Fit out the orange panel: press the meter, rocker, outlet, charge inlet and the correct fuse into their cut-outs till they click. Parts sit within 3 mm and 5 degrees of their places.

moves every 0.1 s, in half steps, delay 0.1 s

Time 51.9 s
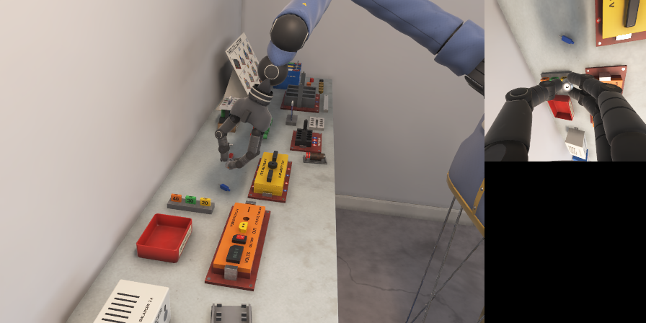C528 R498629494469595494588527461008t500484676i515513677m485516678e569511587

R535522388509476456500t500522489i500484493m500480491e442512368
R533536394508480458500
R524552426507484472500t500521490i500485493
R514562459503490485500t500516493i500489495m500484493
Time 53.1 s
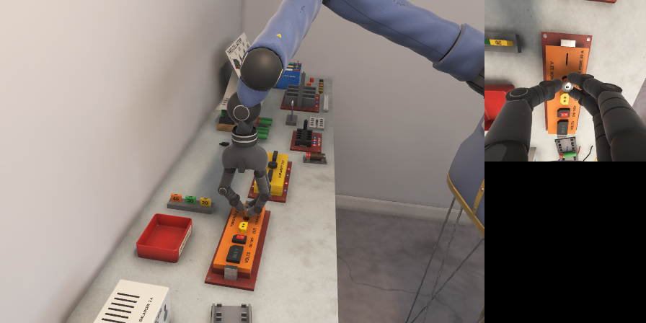C528 R507645468505600499598495482008t500484676i515513677m485516678e554520557

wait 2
R503500498
R502504499
R502508499
R500508497
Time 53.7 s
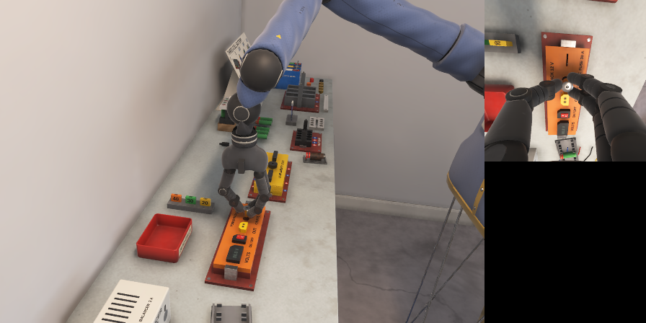C528 R507647468505600499598495482008t500484676i515513677m485516678e554521557

R500506497
R502506499
R502508499
R502508499
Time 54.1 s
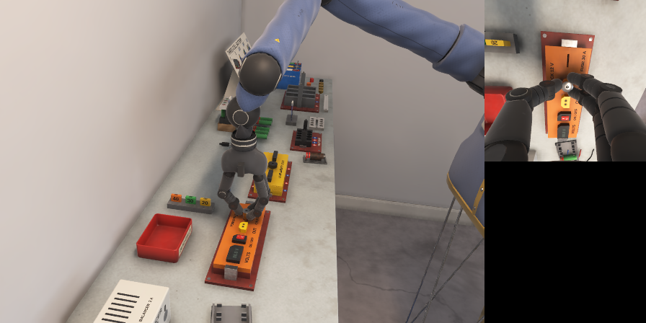C528 R507649468505600499598495482008t500484676i515513677m485516678e553522557

R502504499
R502502499
hold
Rt500516493m500484493
Rt500515494m500484494
Rt500507497i500495498m500492497
Rt500499500i500499500m500499500
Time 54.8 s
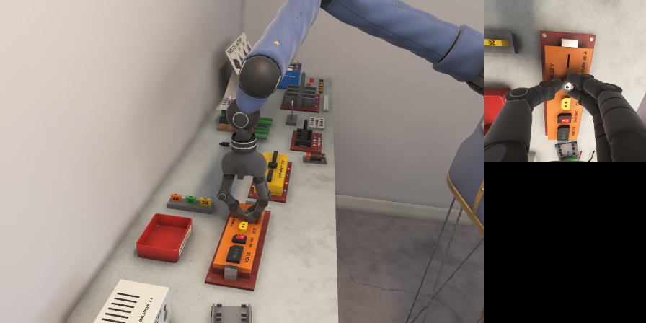C528 R507650468505600499598495482008t500484676i515513677m485516678e553523557

Rt500498500i500501500m500501500
Rt500497500i500503500m500503500
Rt500497500i500504500m500504500
Rt500494500i500507500m500505499
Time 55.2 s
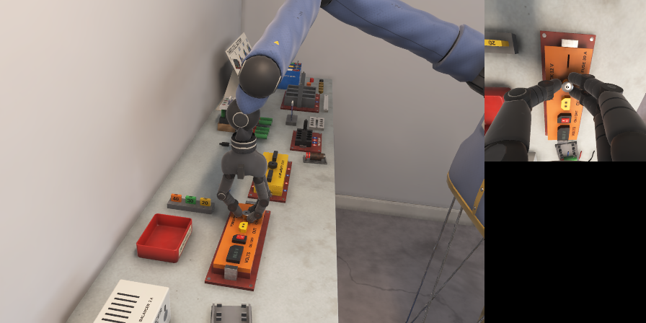C528 R507650468505600499598495482014t500482676i515516678m485520679e553523557

Rt500493501i500508500m500505499
Rt500492501i500505500m500502499
Rt500493501m500501500
Rt500494501
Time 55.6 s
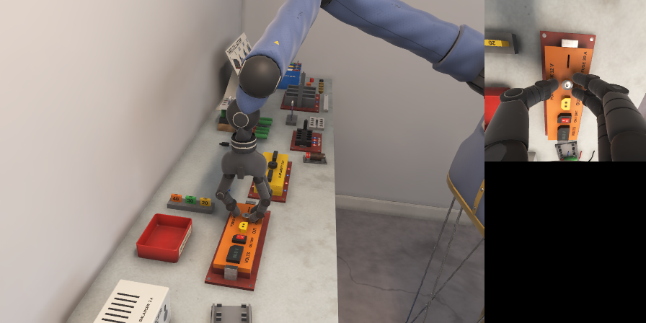C528 R507650468505600499598495482025t500475676i515522678m485523678e553523557

R503490498
R506476498500500503500t500497501m500499500e507484502
R516472495501500504500t500502500
R530478493502500506500t500504500
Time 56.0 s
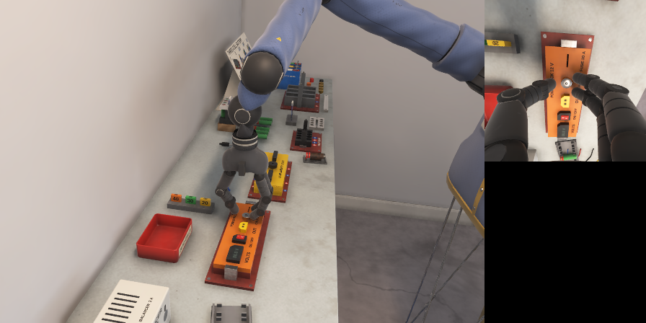C528 R508646468503600499598497482028t500472677i515522678m485523678e555519558

R534494492501500504500
R528508494501500504500
R518518494
R509520496
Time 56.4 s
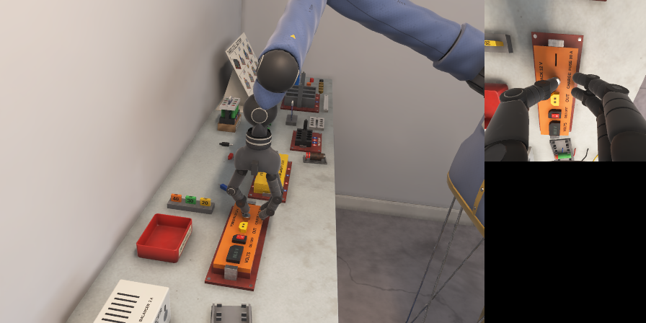C528 R513647467500600500598500482024t500475676i515522678m485522678e555519559

R505522496
R505530496499500498500
R505530496
Rt500499502
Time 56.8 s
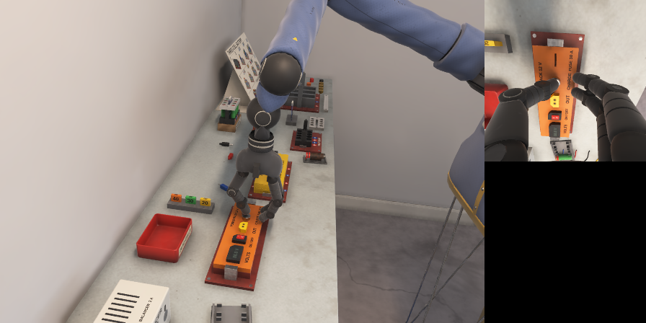C528 R513648467497600500598503481023t500477675i515522678m485522678e555520559

R508528497t500499503
R508528497
hold
R508516497t500497502i500501500m500501500
R508492497t500497503
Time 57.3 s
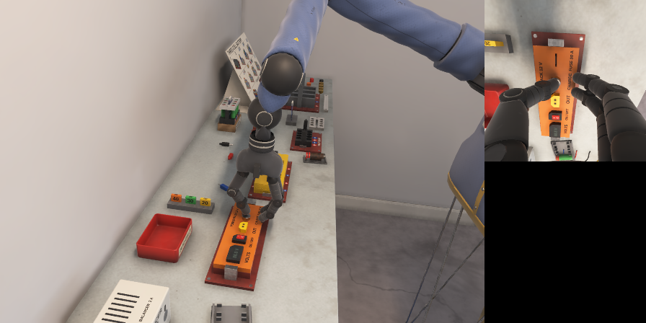C528 R513648467496600500598504481023t500477675i515522678m485522678e555520559

R495462504497488500500t500497502e513476513
R474432515494472512500e530450535
R455426530495454529500t500500499
R440448541496436548500t500501499
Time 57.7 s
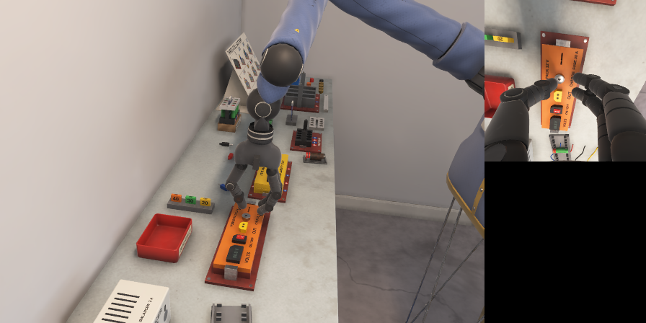C528 R509639469491600497599509495027t500474677i515523678m485523678e561511565

R430472543502426549500
R426488544515424536500e522486541
R423498541525422523500e517474502
R424502536530424510500e509472478
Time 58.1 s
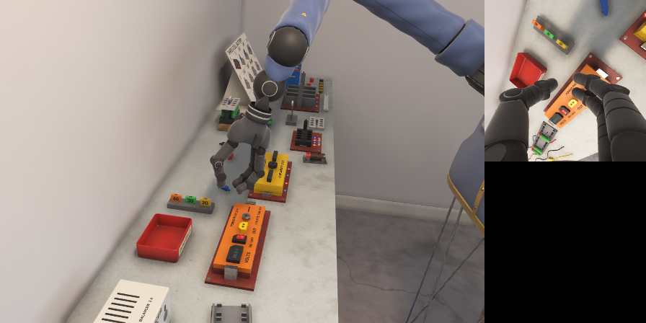C528 R493633479466593490580535549026t500475677i515523678m485523678e566505574

R427502536530428497500e498484464
R428510538527432479500e481502442
R430520536525436463500e464518407
R441532528521444461500e450546402
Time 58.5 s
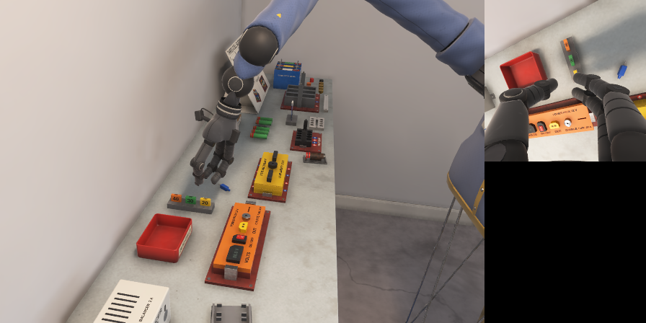C528 R479635487475596493549519585026t500475677i515523678m485523678e565502566

R457546516514456469500e446576426
R477548510507470480500e457574457
R495534504e475552487
R503516500e486532501
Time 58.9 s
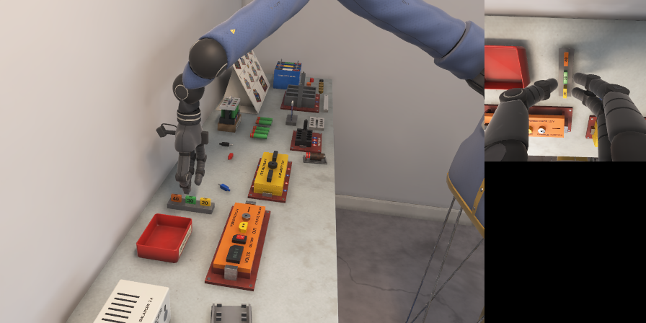C528 R469645492501600499518501598026t500475677i515523678m485523678e555516551

hold
R502498496501500502500
hold
hold
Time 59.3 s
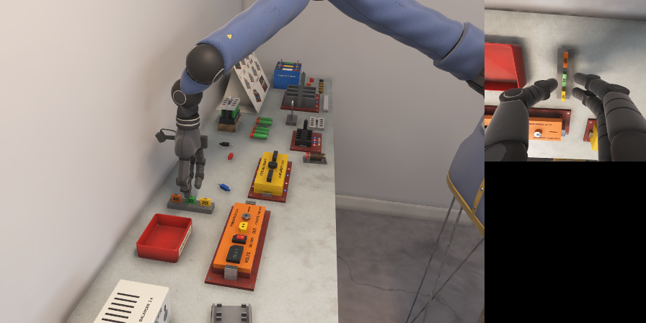C528 R469647492500600500518500598026t500475677i515523678m485523678e555517551

hold
hold
R496516498e487532500
R489532496500498500500e478556501
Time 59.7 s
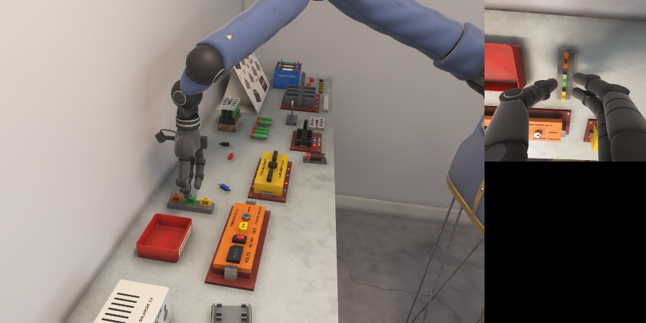C528 R469648492500600500518500598026t500475677i515523678m485523678e554519551

R492536496e478556501
R498524497e486540505
R503510498e492524503
R504500499
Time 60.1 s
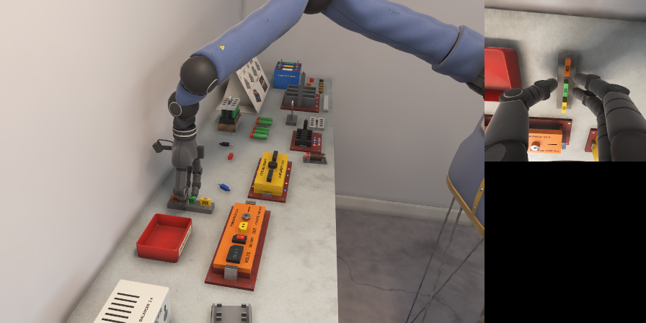C528 R467654492500600500517500599026t500475677i515523678m485523678e551526553

hold
hold
hold
hold
R503478498
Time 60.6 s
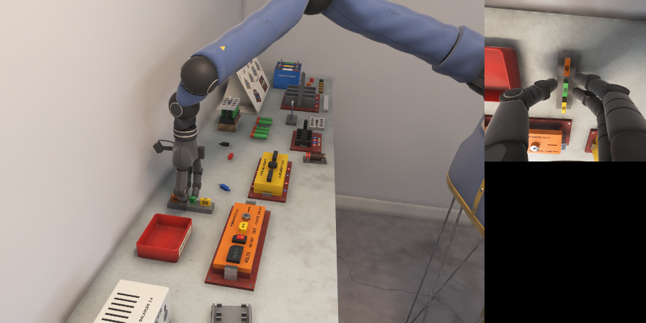C528 R467654492500600500517500599026t500475677i515523678m485523678e551527553

R503460498
R502458499
R502472499
R500484497
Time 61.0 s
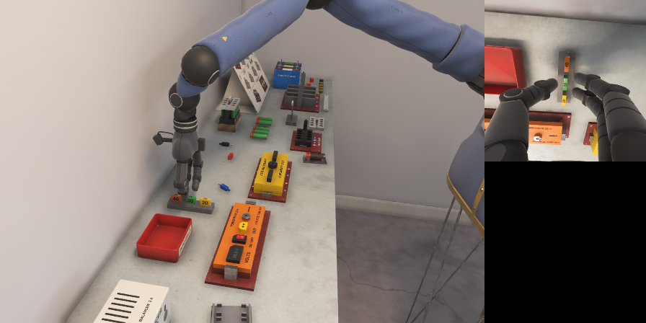C528 R468648492500600500517500599026t500475677i515523678m485523678e553523553

hold
R502498499
hold
hold
hold
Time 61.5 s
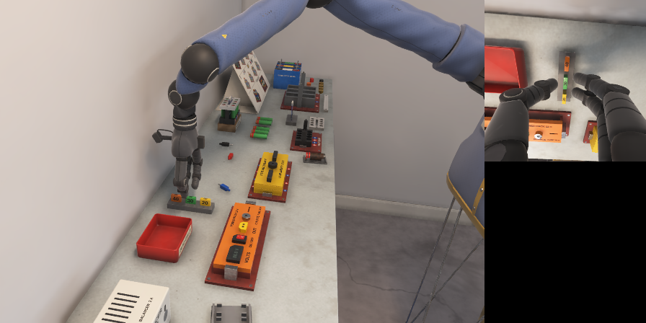C528 R467647492500600500517500599026t500475677i515523678m485523678e553522553

R510516497501502502500
R518534497501504502500
R513536497
R504524499
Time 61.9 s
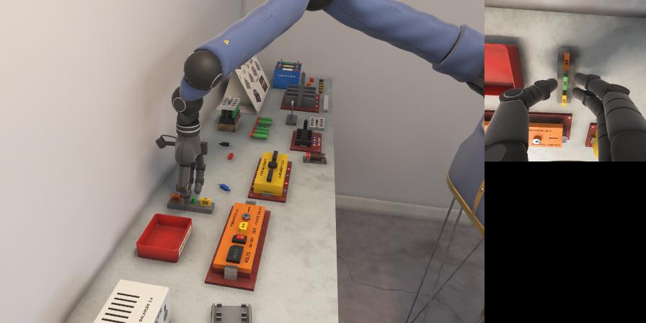C528 R469653492500600500519500598026t500475677i515523678m485523678e552525554

hold
R503500498
hold
hold
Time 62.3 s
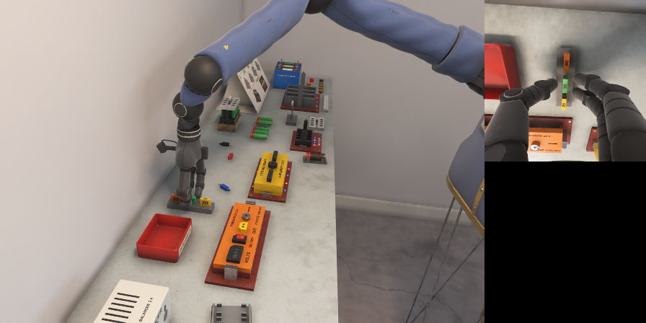C528 R470654492500600500519500598026t500475677i515523678m485523678e552526555

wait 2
Rt500504500i500497500m500497500
Rt500505500i500496500m500496500
Rt500505500m500496500
Rt500505500i500496500m500496500
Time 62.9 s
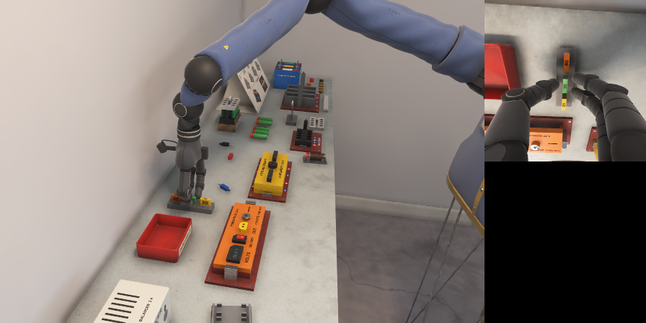C528 R469654492500600500519500598018t500479677i515520678m485520678e552526555

R502498499t500505500i500496500m500496500
Rt500505500i500496500m500496500
Rt500505500i500496500m500496500
Rt500505500i500496500m500496500
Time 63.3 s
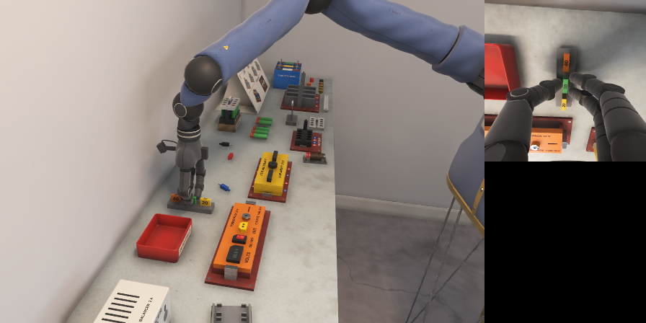C528 R469654492500600500519500598008t500485677i515516678m485516678e552526555

Rt500505500i500496500m500496500
Rt500506497i500496498m500496498
Rt500520489i500485493m500485493
Rt500532480i500475487m500475487
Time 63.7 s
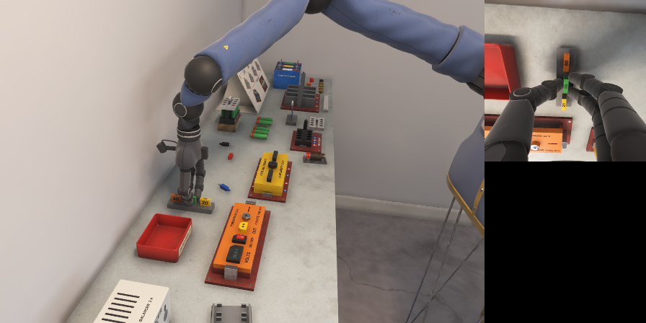C528 R469654492500600500519500598004t500488676i515514677m485514677e552526555

R503494498t500535477i500471485m500472485
R503474498m500472486
R505452496500502500500t500534479
R518430494499518508500
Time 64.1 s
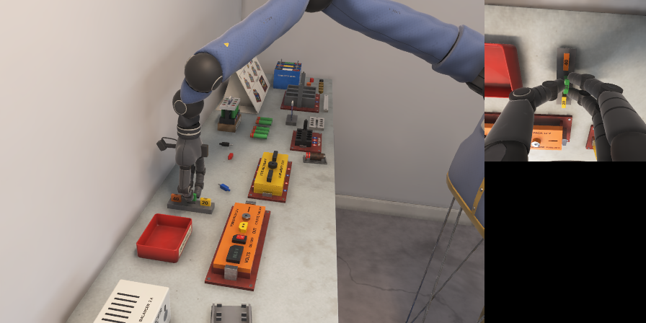C528 R470650492500600500520500598002t500489675i515514677m485513677e553523555

R534422489493538518500
R550436487488554527500
R562458483483562531500
R567476476481570522500e516522581
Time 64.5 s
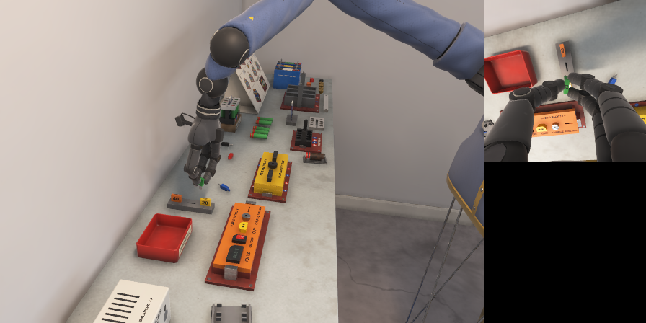C528 R479637489480598496553514584002t500489675i515514677m485513677e560517574

R566486475478574507500e506528551
R568496473479578496500
R571498474482582486500
R573502474488584474500
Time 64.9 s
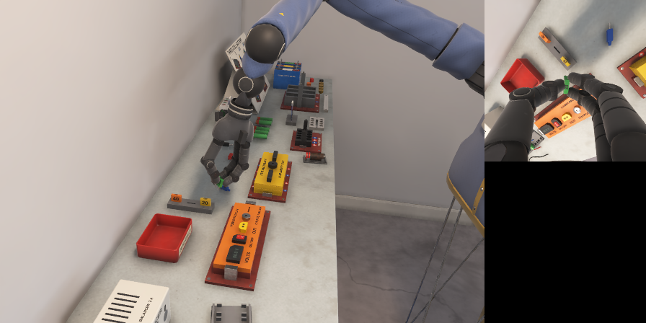C528 R494635483477597494590524537002t500489675i515514677m485513677e561522581

R569508475497578460500e479506453
R563518474502566456500e483482432
R551526478504552466500e485494444
R535530486504534479500e483518468
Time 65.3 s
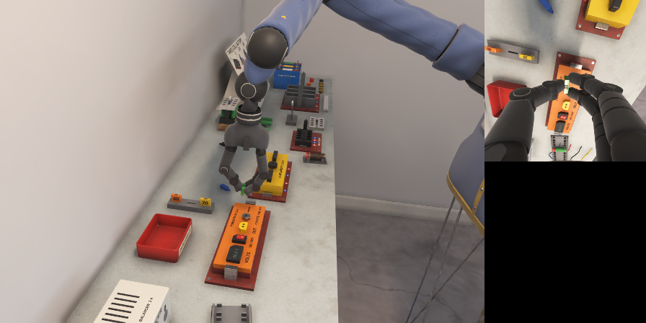C528 R508639479501600499599499488002t500489675i515514677m485513677e558521571

R516528495503514490500
R504516499
R502506499500500500500
hold
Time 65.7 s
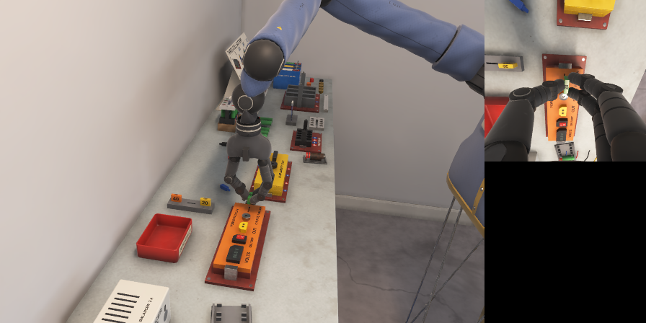C528 R510644479505600500598495481002t500489675i515514677m485513677e556524570

hold
hold
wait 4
R502500499
R500504497
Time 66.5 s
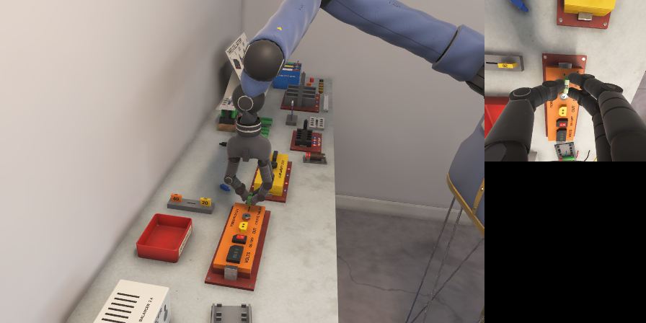C528 R510644478505600499598495482002t500489675i515514677m485513677e556524570

R499506498
R499506498500498500500
R502506499
R503508498
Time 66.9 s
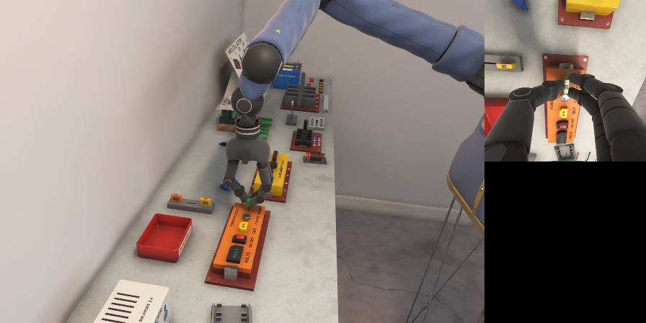C528 R509646479505600499598495483002t500489675i515514677m485513677e555526569

R503508498
R500508497
R500508497
R502510499
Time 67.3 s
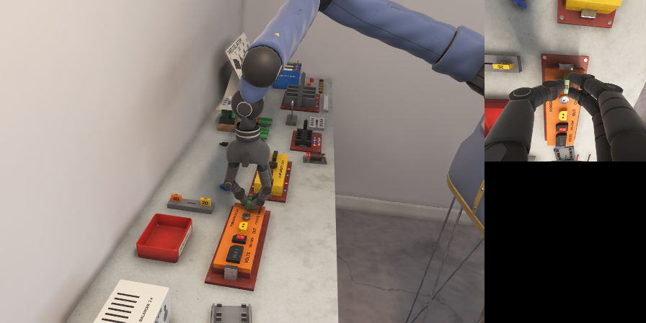C528 R509648478505600499598495483002t500489675i515514677m485513677e555527569

R500512500
R500512500
R502516499
R502516499t500533480i500471485
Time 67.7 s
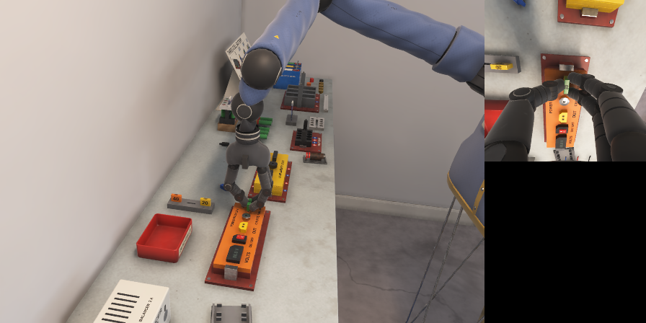C528 R509649478505600499598495483002t500489675i515514677m485513677e554528569

hold
hold
R502506499t500525486i500478490m500478490
R502504499t500509496i500492497m500492497
R502500499t500499500i500501500m500501500
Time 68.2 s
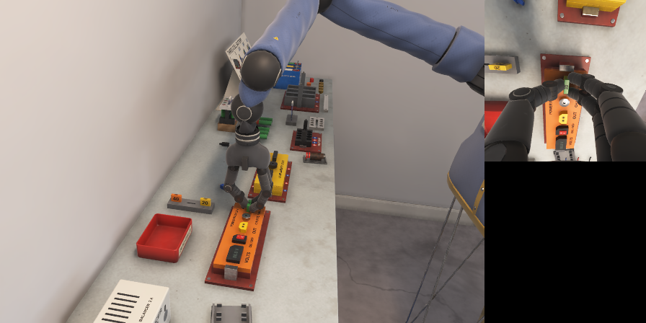C528 R509650478505600499598495483003t500489675i515514677m485514677e554529569

R502494499t500498500i500502500m500502500
R502478499t500497500i500503500m500503500
R503454498t500497500i500503500m500503500
R506424498497500510500t500486500i500513500m500513500e522454516
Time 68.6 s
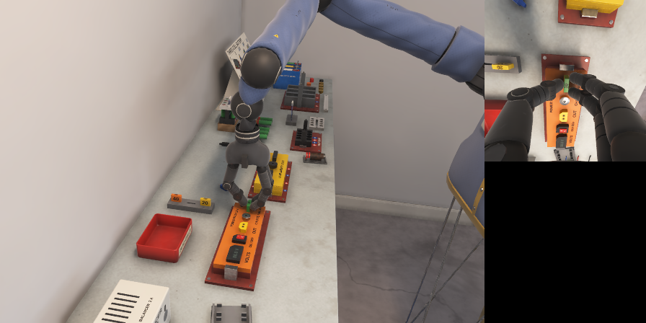C528 R509645478505600499598495483010t500485676i515517677m485517677e555526570

R514406499495500519500t500478501i500520501m500520501
R536402500492500532500t500472501i500526501m500526501
R553408497489502541500t500474500i500524500m500524500
R564422499487502543500t500483500i500516500m500516500e553458573
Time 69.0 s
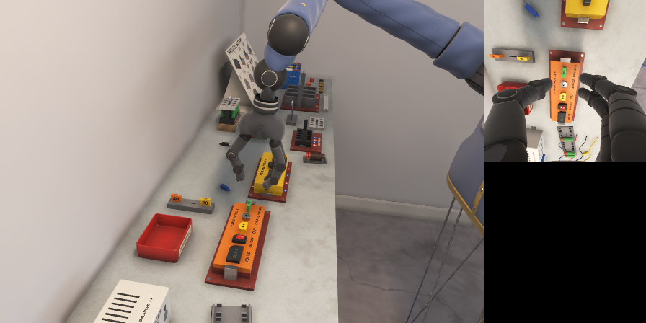C528 R515625478482598493597516482063t500457677i515542678m485542678e565513582

R568438496488500537500e548464559
R556454495491498524500e535474539
R539470495497500512500
R519486495498500504500
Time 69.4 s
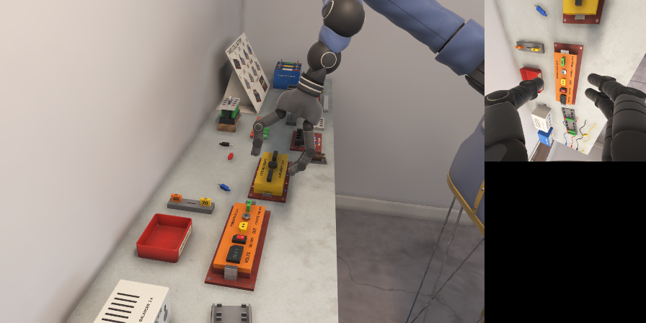C528 R526614478462592488591535480079t500449677i515550678m485550678e573506590

hold
R502498499
hold
hold
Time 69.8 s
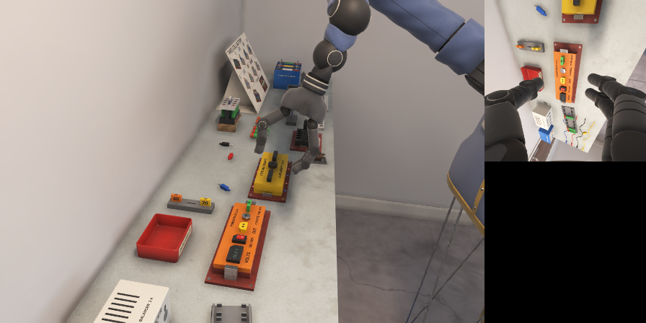C528 R527614478462592487592535480079t500448677i515550678m485550678e574506591

hold
hold
R502498499
hold
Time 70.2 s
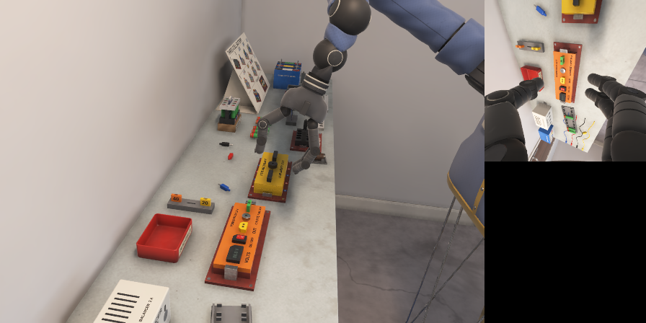C528 R527614478462592487592535480079t500448677i515550678m485550678e574506591

hold
hold
hold
hold
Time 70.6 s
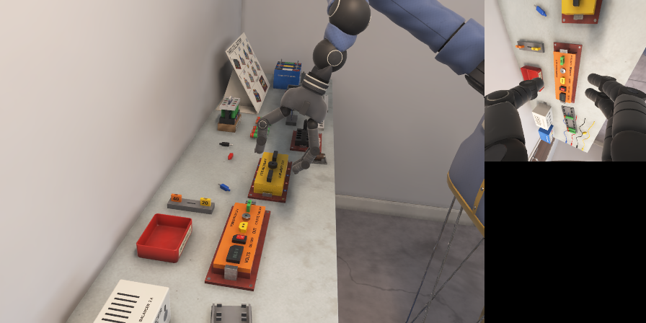C528 R527614478462592487592535480079t500448677i515550678m485550678e574506591

done
